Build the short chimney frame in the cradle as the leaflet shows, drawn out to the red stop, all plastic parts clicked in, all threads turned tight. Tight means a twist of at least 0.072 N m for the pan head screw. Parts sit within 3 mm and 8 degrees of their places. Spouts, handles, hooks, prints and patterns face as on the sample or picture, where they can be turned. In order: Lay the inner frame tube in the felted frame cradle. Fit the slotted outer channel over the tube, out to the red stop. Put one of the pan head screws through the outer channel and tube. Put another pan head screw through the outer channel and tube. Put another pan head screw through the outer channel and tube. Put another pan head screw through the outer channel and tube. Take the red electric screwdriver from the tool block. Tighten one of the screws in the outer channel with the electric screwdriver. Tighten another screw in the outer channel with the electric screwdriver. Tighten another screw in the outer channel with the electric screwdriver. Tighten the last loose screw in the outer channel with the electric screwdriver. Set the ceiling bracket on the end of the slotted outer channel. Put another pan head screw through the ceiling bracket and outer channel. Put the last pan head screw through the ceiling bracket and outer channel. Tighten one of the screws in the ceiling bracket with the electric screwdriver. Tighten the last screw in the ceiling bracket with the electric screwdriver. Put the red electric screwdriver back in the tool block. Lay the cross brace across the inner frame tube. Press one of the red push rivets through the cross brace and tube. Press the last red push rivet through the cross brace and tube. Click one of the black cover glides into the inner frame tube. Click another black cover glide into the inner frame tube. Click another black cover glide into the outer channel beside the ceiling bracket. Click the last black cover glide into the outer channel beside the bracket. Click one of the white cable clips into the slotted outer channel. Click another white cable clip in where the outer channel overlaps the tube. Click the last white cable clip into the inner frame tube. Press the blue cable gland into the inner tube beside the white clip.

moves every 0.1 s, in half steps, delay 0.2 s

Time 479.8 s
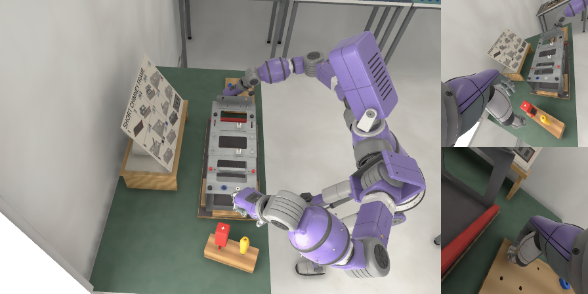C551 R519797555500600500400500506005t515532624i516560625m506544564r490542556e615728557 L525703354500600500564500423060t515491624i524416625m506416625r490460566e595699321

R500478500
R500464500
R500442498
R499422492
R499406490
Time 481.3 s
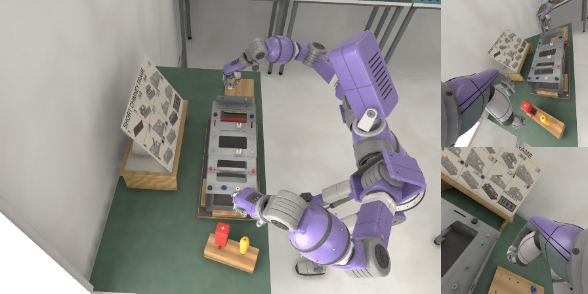C551 R517742533500600500401500511005t515532624i516559625m506545563r490542556e608715556 L525703354500600500564500423060t515491624i524416625m506416625r490460566e595699321

R504486397500502498500
R506500399
R505508395
R508516397e452500467
R508518399498498500500e452500463
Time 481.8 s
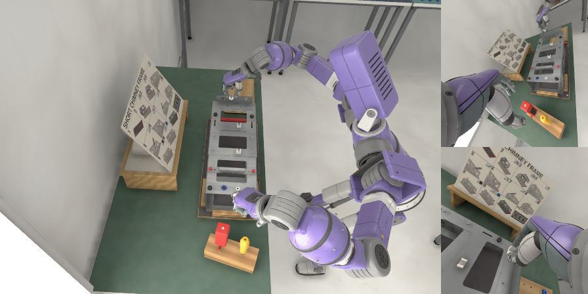C551 R518737505500600501401500513005t515532624i516559625m506545563r490542556e594713548 L525703354500600500564500423060t515491624i524416625m506416625r490460566e595699321

R508516397e449502457
R508516399500498500500t502514496i502487496m500500499r500501500
R508516397
R507516395500498500500
R505514395500496500500
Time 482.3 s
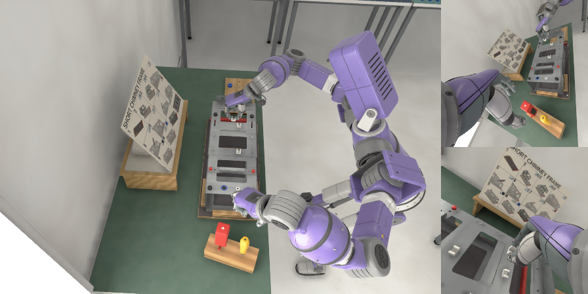C551 R520742476500600500401500512005t515532624i516560625m506545563r490543556e580714535 L525703354500600500564500423060t515491624i524416625m506416625r490460566e595699321

R506512399e452498426
R508512397500496500500e456494422
R506512397e462498419
R506512397498496500500e467504417
R506514397e471502410
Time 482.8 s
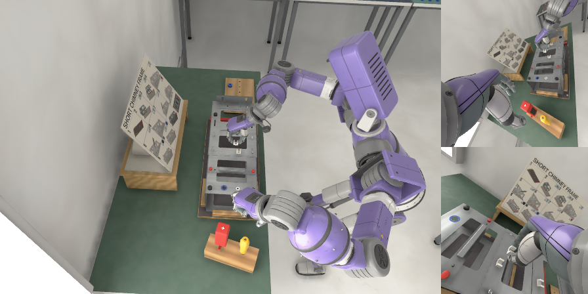C551 R522745448500600501400500509005t515532624i516560626m507545562r490543556e567714514 L525703354500600500564500423060t515491624i524416625m506416625r490460566e595699321

R506518397500496500500e477502410
R506520401e483504409
R505524407500496500500e490508417
R504528423e495510432
R503528453
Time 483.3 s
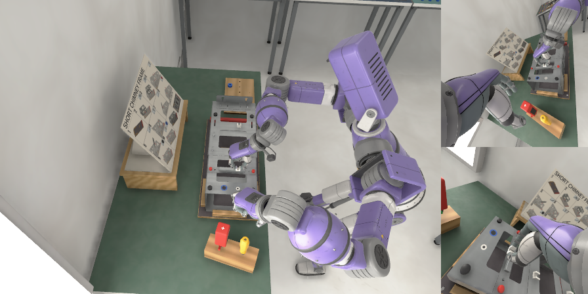C551 R523750419500600500400500506005t515532624i516560626m507545562r490543556e561715489 L525703354500600500564500423060t515491624i524416625m506416625r490460566e595699321

R502522476
R501510492
hold
hold
hold
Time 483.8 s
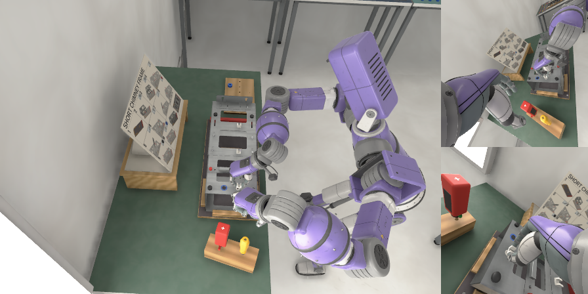C551 R524755410501600500400501505005t515532624i516560626m507545562r490543556e561717483 L525703354500600500564500423060t515491624i524416625m506416625r490460566e595699321

hold
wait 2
R498506500498500502500
R496512500
R496512500498502500500
R498508500
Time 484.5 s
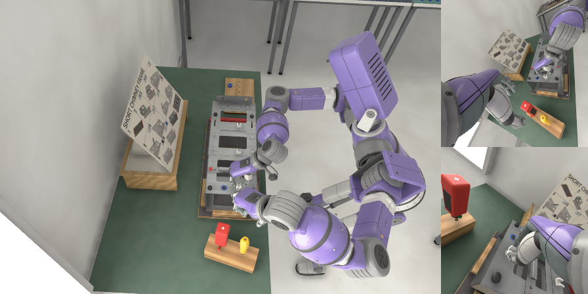C551 R523757410499600499400499505005t515532624i516560626m507545562r490543556e561718483 L525703354500600500564500423060t515491624i524416625m506416625r490460566e595699321

R500508500
R500508500
hold
hold
hold
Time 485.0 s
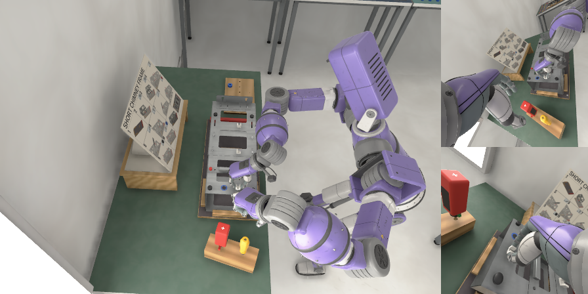C551 R523759410500600499400500506005t515532624i516560626m507545562r490543556e561719484 L525703354500600500564500423060t515491624i524416625m506416625r490460566e595699321

Rt501507498i501493498
Rt500501500i500499500
Rt500499500i500501500
Rt500498500i500502500
Rt500498500
Rt500497500i499502500
Rt500496500i499505500m500499504r500498504
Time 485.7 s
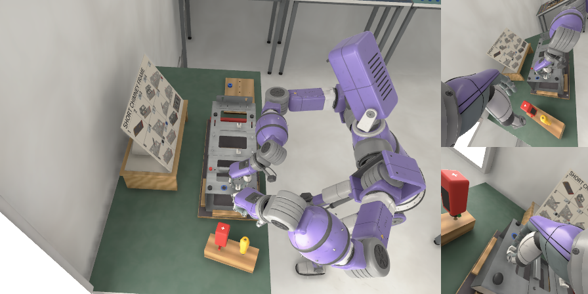C551 R523758410500600499400500506009t515530624i515562626m507545562r490543556e561719484 L525703354500600500564500423060t515491624i524416625m506416625r490460566e595699321

Rt500498500r500499505
Rt500499500m500499508r500499505
Rm500500505r500499505
Rr500499505
Rm500500502r500499504
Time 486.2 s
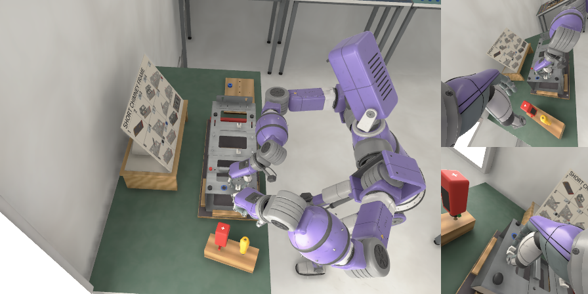C551 R523758410500600499400500506014t515527624i515568626m507543570r490541562e561719484 L525703354500600500564500423060t515491624i524416625m506416625r490460566e595699321

Rm500500502
hold
Rm500500502
Rm499500502
Rm499500502
R500496500500504500500
R500486500500510500500
